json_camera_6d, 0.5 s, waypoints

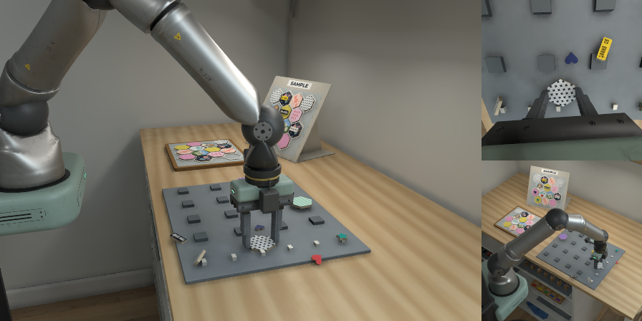R 39 151 759, 0 95 32, 94 -10 31, 49. Camera 1230, 0 -95 -32
{"arm": {"position": [0.039, 0.151, 0.759], "rotation": [-0.331, -0.300, 0.895, 0.944, -0.105, 0.313], "gripper": 0.049}}

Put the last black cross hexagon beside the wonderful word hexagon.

{"arm": {"position": [0.038, 0.125, 0.762], "rotation": [-0.335, -0.300, 0.893, 0.942, -0.106, 0.317], "gripper": 0.043}}
